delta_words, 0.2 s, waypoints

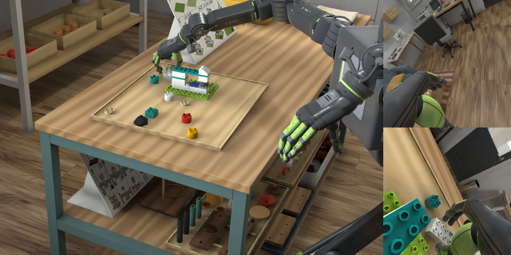R -46 875 1995, 2 96 28, -100 0 6, 42, tips 15 18 124, 24 75 125, 6 75 125, -10 40 66, -21 39 59. L 269 619 1040, 0 100 0, 98 0 19, 96, tips 15 12 123, 21 -106 124, 4 -106 125, -13 -107 122, -28 -104 102. Base. Camera 912, 2 49 87, 100 -4 0

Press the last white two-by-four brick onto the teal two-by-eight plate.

R down 11 open 1t500499500i500501500m500501500r500500500l501500500 L right 0 B500500500
